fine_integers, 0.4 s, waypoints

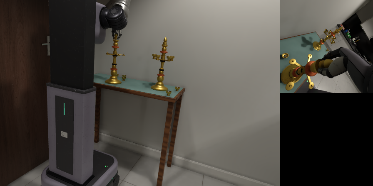R 403 26 1117, 0 0 -100, 13 -99 0, 21, tips 11 19 104, 20 52 105, 5 54 105, -8 37 47. Base. Camera -908 -721 1089, 90 35 -25, 38 -92 10
40266,2636,111652,-31316,-2118,-26,2091,1138,1921,10414,1982,5172,10519,499,5372,10476,-830,3653,4658,0,0,0

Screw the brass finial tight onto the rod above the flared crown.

39945,2660,111685,-28535,13181,-18,613,1410,3393,10021,1918,4530,10299,460,4686,10207,-828,3656,4651,-1,-10,1
